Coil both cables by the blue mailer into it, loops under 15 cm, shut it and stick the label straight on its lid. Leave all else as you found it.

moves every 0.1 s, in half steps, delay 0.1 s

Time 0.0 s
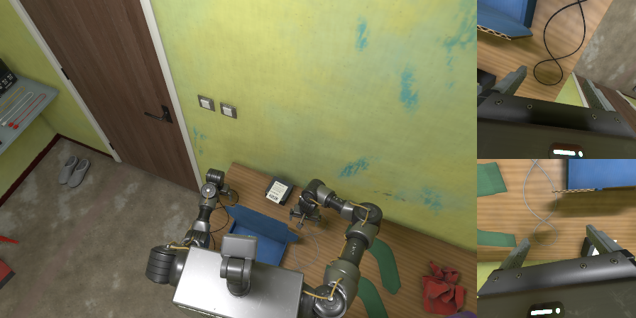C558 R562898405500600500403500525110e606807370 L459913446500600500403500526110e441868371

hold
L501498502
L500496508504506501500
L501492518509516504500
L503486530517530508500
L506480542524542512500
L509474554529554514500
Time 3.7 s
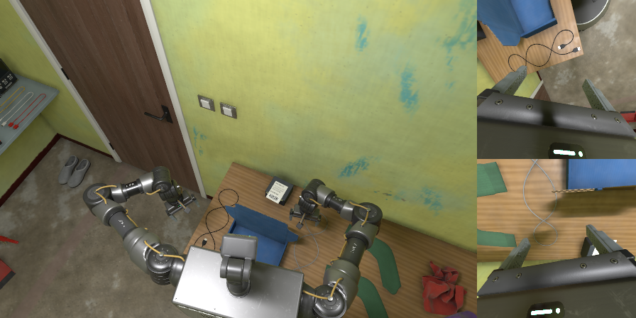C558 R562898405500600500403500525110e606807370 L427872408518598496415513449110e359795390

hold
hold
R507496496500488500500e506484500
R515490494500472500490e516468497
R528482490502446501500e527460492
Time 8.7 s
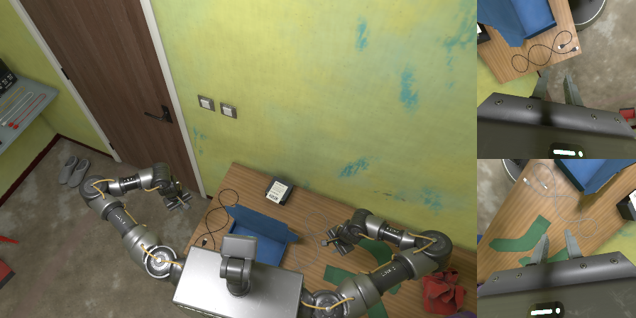C558 R584872365483599505452488587031e641777332 L428863409517598495414512451029e360783392

B500500460
L504500499 B500500451
R501500498 L504500499 B500500443
B500500435
L502498499 B500500429
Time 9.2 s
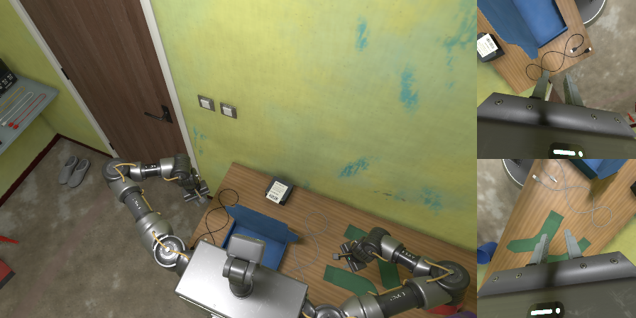C558 R595872348484599507467488594031e645777308 L448863417516598493407512466029e377783410

R501500498 L502498499 B500500424
B500500419
B500500417
B500500414
L500500500 B500500413
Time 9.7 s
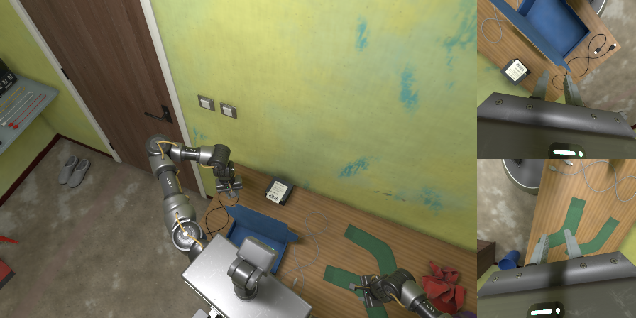C558 R607872315487598511494488599031e644777265 L485863423513598489401512493029e413783436

B500500415
B500500417
B500500422
B500500426
B500500432
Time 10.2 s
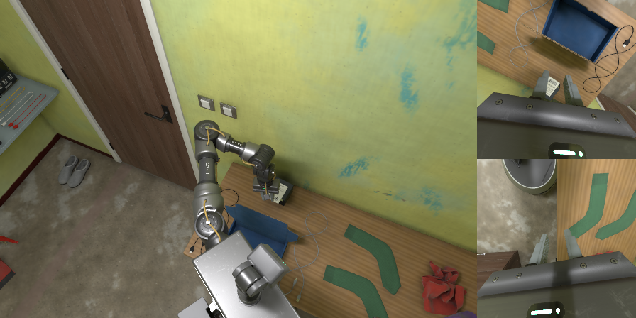C558 R608872280491598515523488596031e628777220 L523863418509598485403512522029e458783451

B500500439
L496500501 B500500447
B500500457
R499500502 B500500466
B500500476
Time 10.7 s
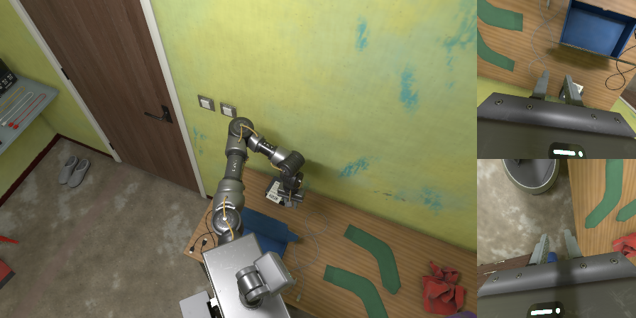C558 R603872257494598516542488590031e610777192 L546863409506599484409512540029e492783454

B500500487
R501498504 L497500503 B496500496
B485500499
B469500500
B456500500
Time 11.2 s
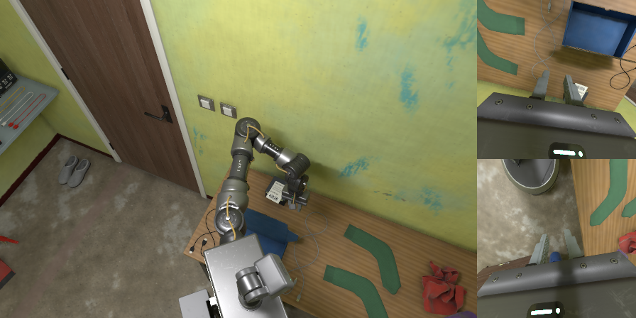C558 R600873252494598516545488589031e603777186 L548864407505598483411512544029e497783453

B451500500
B454500500
B466500500
hold
B497500505
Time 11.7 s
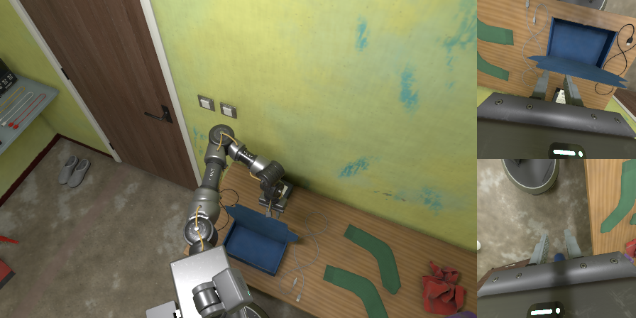C558 R576871244495598517545487589031e582777179 L524862398507598484411513544029e476783446

B501500515
B500500528
R492496500 B500500540
L483496499 B500500550
B500500559
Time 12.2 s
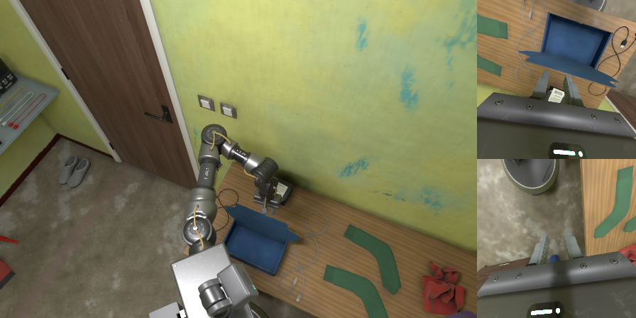C558 R581872255493598516537488592031e589777187 L517863404507599484407512536029e465783446

B500500566
R507504504 B500500573
L502500501 B501500578
B500500581
B500500584
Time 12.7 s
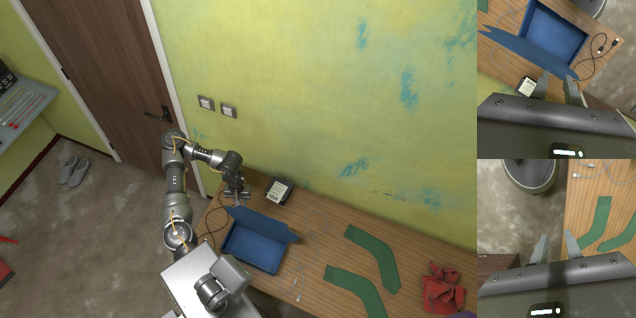C558 R586872286489598514513488598031e609777220 L485863414510599486401512511029e426783442

B500500584
B500500583
B500500578
B500500572
B500500566
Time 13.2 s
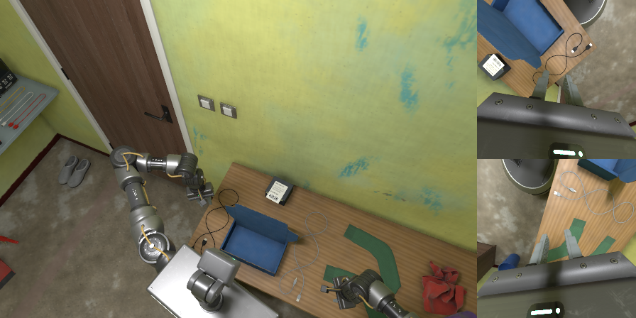C558 R580872321486599510484488598031e621777265 L447863414514598490402512482029e381783424

B500500557
B500500549
L502500499 B500500538
B500500527
R503500497 B500500515
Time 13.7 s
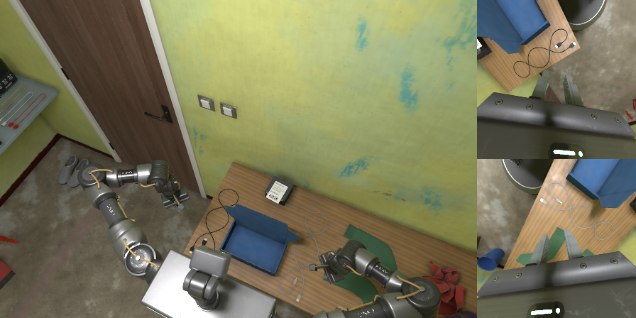C558 R571872341484599507467488593031e622777296 L424863409516598493407512465029e356783405

L506498500
R503500495
L502500499
hold
hold
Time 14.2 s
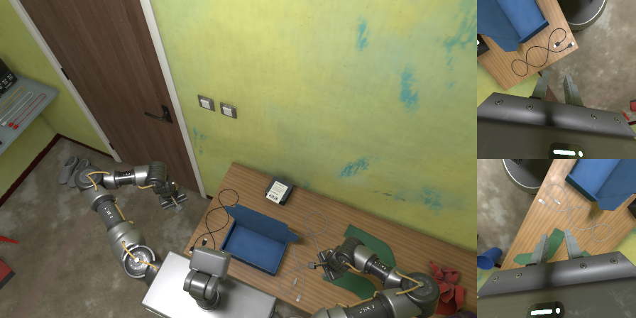C558 R571872342484598507465488593031e622777300 L422863408516598493408512464029e353783402

hold
hold
R500500500
hold
hold
hold
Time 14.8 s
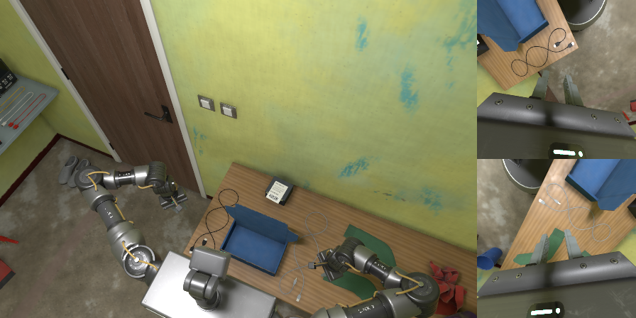C558 R571872342484598507465488593031e622777300 L422863408516598493408512464029e353783402

R489512497499498498500
R475528493498496494497
R454556484497494490500
R436578481494492487500
R422598477494490485500
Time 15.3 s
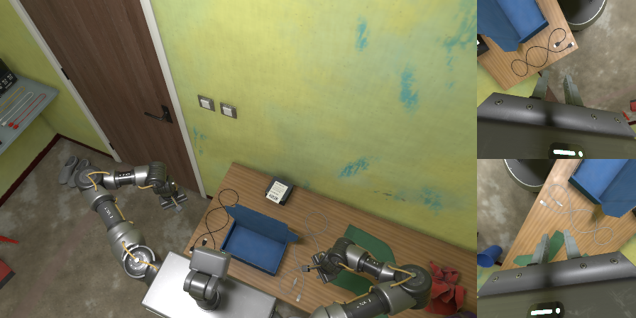C558 R565879340488599505462491592028e620780307 L422863408516599493408512464029e353783402

R421606477494490485500e427590627
R422614477496490487500e422604610
R434618480497492490500e427620571
R449622483498494494500e448630523
R468628489499496496500e460626493
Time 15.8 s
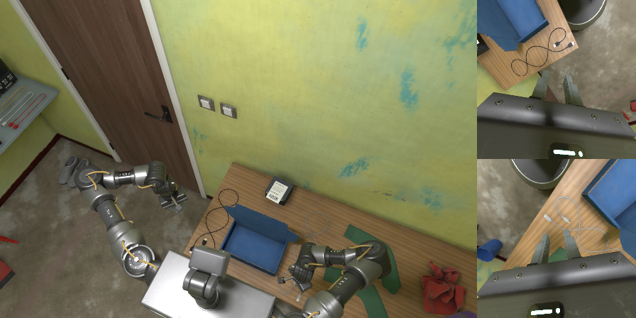C558 R547906335499600500454499589028e604802333 L422864408516598493408512464029e353783402

R486626494e472606477
R497618497e480584473
R502604499
R502586501
R501562502
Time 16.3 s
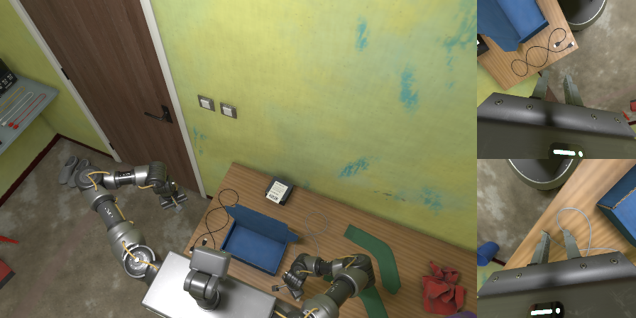C558 R544934334500600499453501588028e596827330 L422863408516598493408512464029e353783402

R502542499
R502520499
R502508499
hold
hold
R500502500
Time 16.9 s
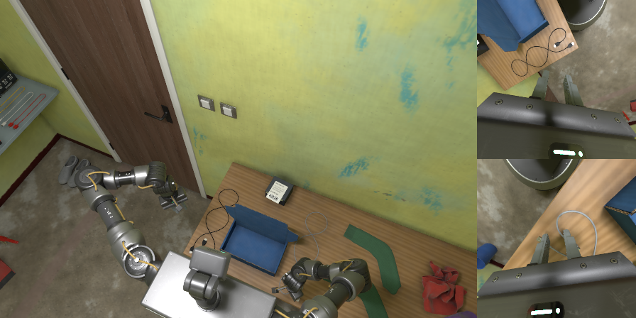C558 R544941334500600500453500588028e594833327 L422863408516598493408512464029e353783402

R500506500
R500510500
R500512500
R500514500
R499514498
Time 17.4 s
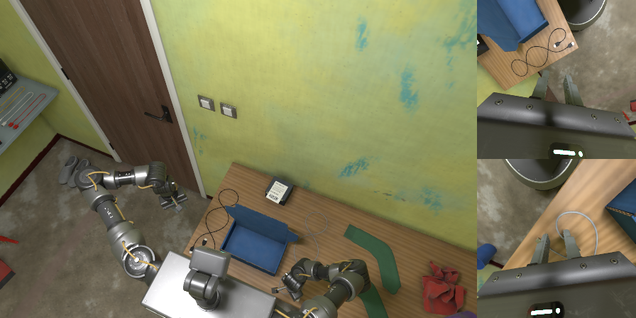C558 R544943334500600500453500588028e594834327 L422863408516598493408512464029e353783402

R500512500
R500512500
R500512500
R499512498
R500512500
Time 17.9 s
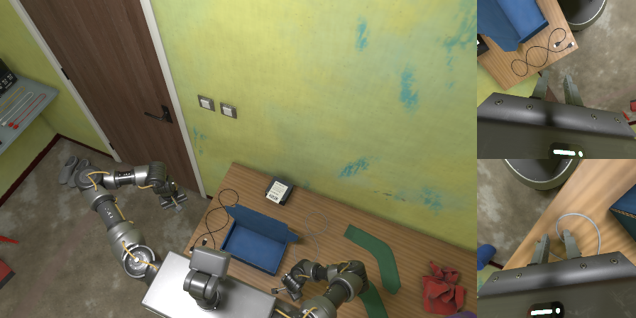C558 R544947334500600500453500588028e592836326 L422863408516598493408512464029e353783402

R498514501
R498512501
R500512500
R500512500
R500512500
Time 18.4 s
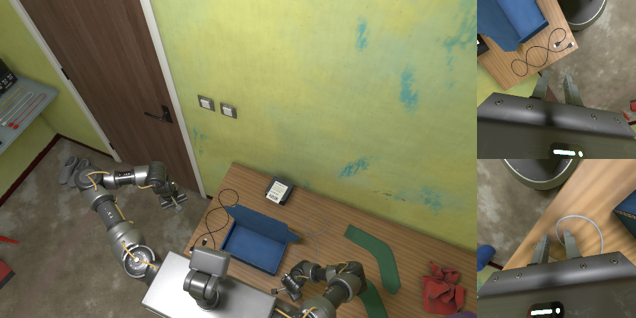C558 R544950334500600500453500588028e591837326 L422863408516598493408512464029e353783402

R500500500
hold
hold
R500500500
hold
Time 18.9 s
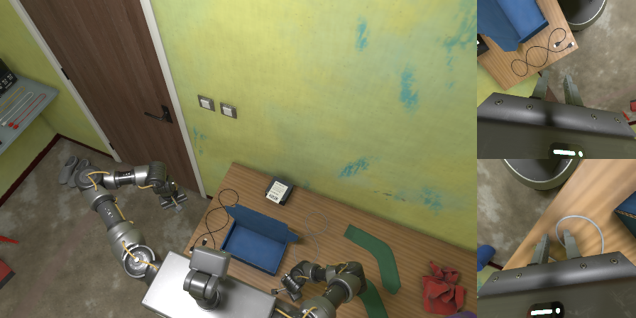C558 R544950334500600500453500588028e591838326 L422863408516598493408512464029e353783402

hold
R500500500500500500491
hold
R500500500500500500472
hold
R500500500499498498500
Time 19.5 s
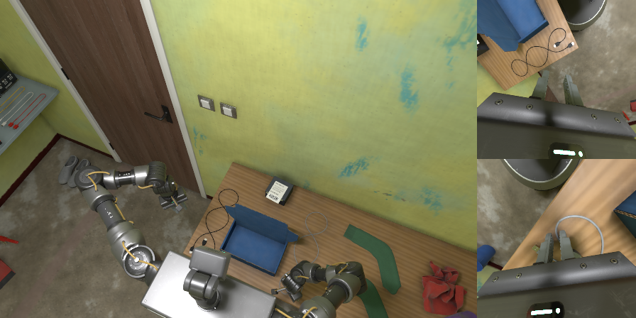C558 R544950334500600500453500588007e591838326 L422863408516598493408512464029e353783402

hold
hold
hold
R500486500
R502470499
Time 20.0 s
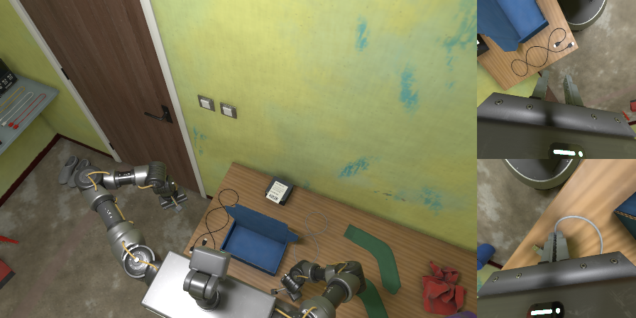C558 R544950335501600500452501588003e590838327 L422863408516598493408512464029e353783402

R504440505
R510416512
R520390527
R533376541500500500500
R543362554
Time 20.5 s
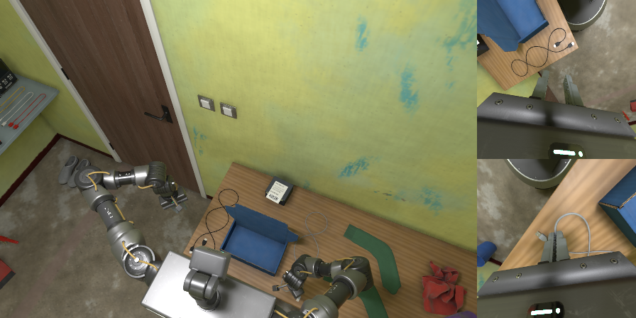C558 R546935337500600500452500588003e596828329 L422863408516598493408512464029e353783402

R551358560
R552354564e536372510
R552350564501502502500e533368499
R546348558502502506500e534368482
R540344553503504512500e538378460 Le500496500
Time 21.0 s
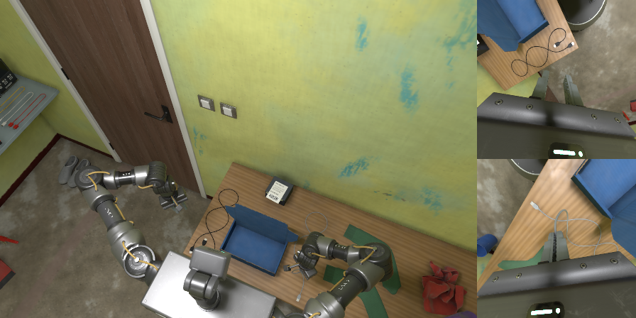C558 R557901351500600501453499588003e606800331 L422863408516598493408512464029e353783402

R532342545505504517500e539388441
R529338542507506523500
R524334539508506527500
R523334537510506526500
R521334538510506526500
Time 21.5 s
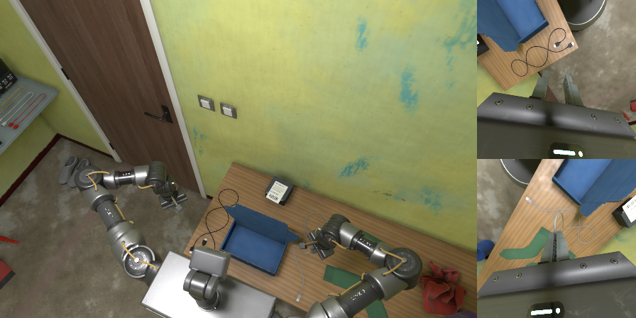C558 R565863362485599506457488590003e615773317 L422863408516598493408512464029e353783402

R522336539510506526500e509432437
R522334541508506529500e503436447
R524334539510506526500 L500498500
R521332536512504528500 L502494499499502498500
R515334531515502529500e488438464 L507484496498502494514
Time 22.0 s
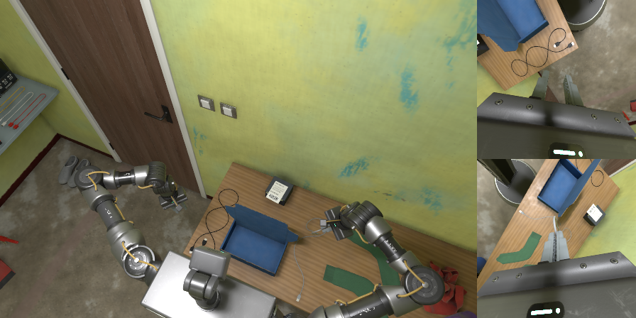C558 R570823371465592515466472590003e617758302 L422863408516598493408512464029e353783402

R509332522522496531500e490446459 L514466492498506486500
R502326514528490533500e494458456 L521446488496508480526
R493326506535486536500 L526430482495512474500
R490324501540484536500 L532418482494514471514
R491324498542482536500 L534416482493514469500
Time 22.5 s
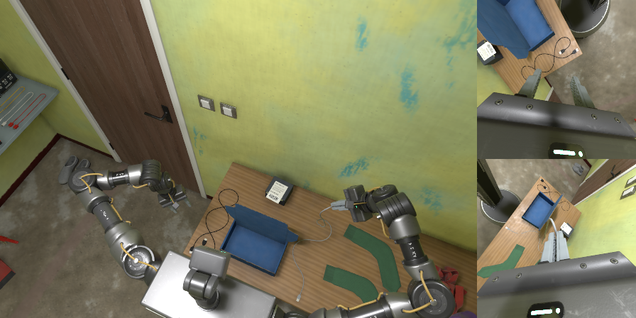C558 R572782376442576529473448581003e616747292 L426854406527596490408522468057e349781398

R491322498542482536500 L536416481491514469514
R490324501540482538500e499494488 L534416482491514469500
R489320499540482538500e499494490 L534412482493514469510
R490322493542486536500e499500498 L534406480494514466500
R488320487541488534500e501506512 L537398477496514464500
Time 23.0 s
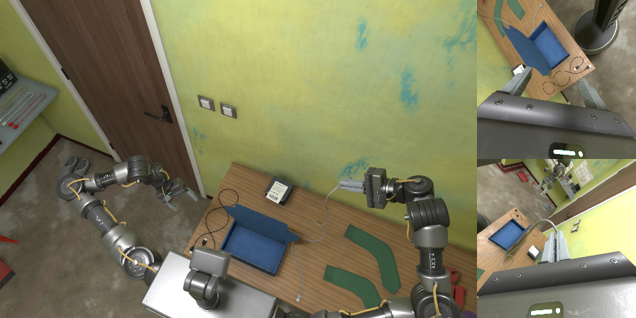C558 R570739375418543539483418554003e615744288 L434834402548585480413544477094e343778392

R487324483539494533500e498506523 L543386475497514461500
R486322479539496533500 L547372476500514458500
R487324477536500531500 L549366473502514456500
R486322475536500531500 L549362473501514454500
R486320473536502529500 L548360472501514454500
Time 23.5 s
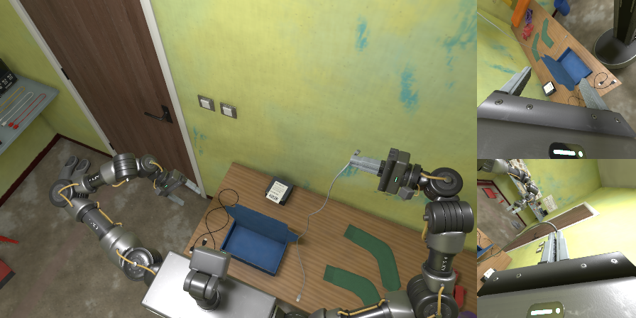C558 R567697370410508542503403525003e614743292 L444806396570566473429569486094e339776387

R484322473537502529500 L547360474501514454500
R484322473537502529500 L546360472501514454500e505488503
R485330475536502529500 L547366474502514456500
R476350482529504527500 L545380475501512460500
R466380489523504522500 L539402478501508466500
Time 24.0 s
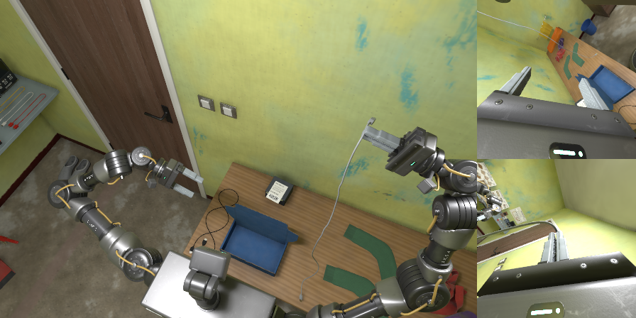C558 R564655363412476540524403495003e605732299 L455773389585538464457590494094e339774388

R452418501513506517500 L535430484499504475500
R443448510508508512500 L533450486499502482500
R435468515503508510500 L532464487501502487500
R434476517500508508500 L532470487501502489500
R434476515500508506500 L532472487501500489500
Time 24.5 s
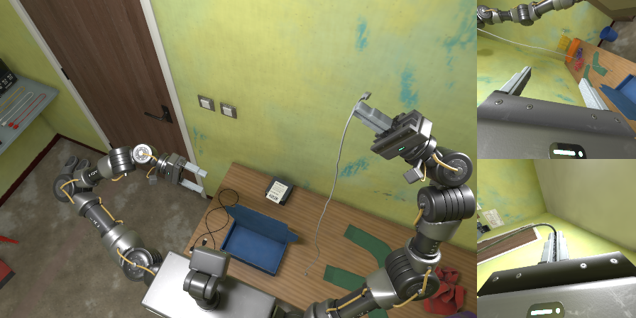C558 R552636363418461541536408483003e598725304 L463756385589522461475597497094e344772393

R432474516502508506500 L529472485499500490500
R431474514502508506500e477484521 L527472486501500489500
R431476512502508506500e475484522 L527472486501500489500
R431476514500508506500 L527472486501500489500
R435476513500508506500 L527472486502500491500
